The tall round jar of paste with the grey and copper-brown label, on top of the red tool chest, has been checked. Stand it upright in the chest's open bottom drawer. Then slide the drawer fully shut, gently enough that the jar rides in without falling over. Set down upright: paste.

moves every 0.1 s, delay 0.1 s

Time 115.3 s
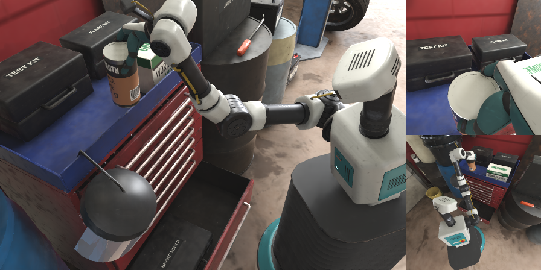C544 R447602423442581488461485591072t514507624i521596626m504593625r488592622l472593608e518642403

R548532475506501504500
R541544485504498501500t506548487
R535551492502496500500
R529557496500493498500
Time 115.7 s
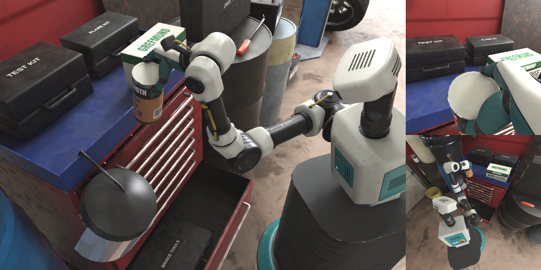C544 R464616414438578494462477590072t514507624i521596626m503593625r488592622l472593608e524663391

R524559498498491497500
R519559498497489495500
R516559498496489495500
R513560498497488495500
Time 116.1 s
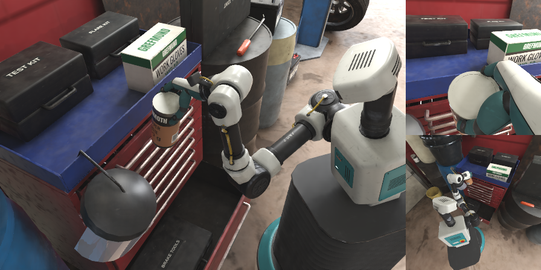C544 R472639413442580484450481585072t515507624i521596626m504593625r488592622l472593608e533683387

R510560499497487495500
R507559499497486495500
R505560499497485495500
R504559499498485495500
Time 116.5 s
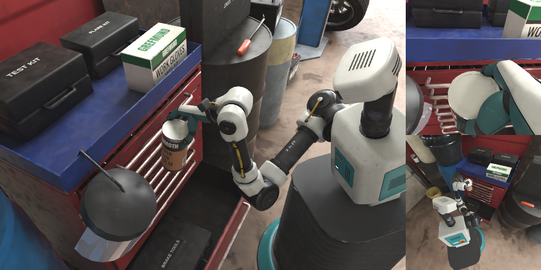C544 R476664412452582470435489575072t515507624i521596626m504593625r488592622l472593608e543701392

R504560500498484495500
R504558502498484494500i499485503
R504558505498483493500
R504554508499484492500
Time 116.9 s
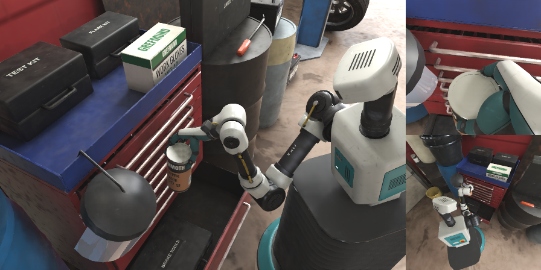C544 R477691412468585458418498557076t515506624i521602625m503592625r488592622l472593608e553719408

R505553512499485491500t505548488m501484499
R506552516499488492500
R508554520499490493500
R511553523499494496500
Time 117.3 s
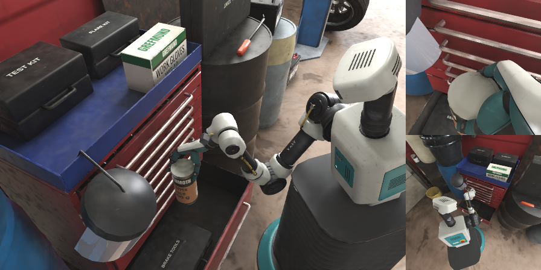C544 R480711417484587453410507543076t515506624i520602625m503592625r488592622l472593608e563729437

R514553526500498499500
R516552528500503501500
R517551529501506503500
R518550530501508504500
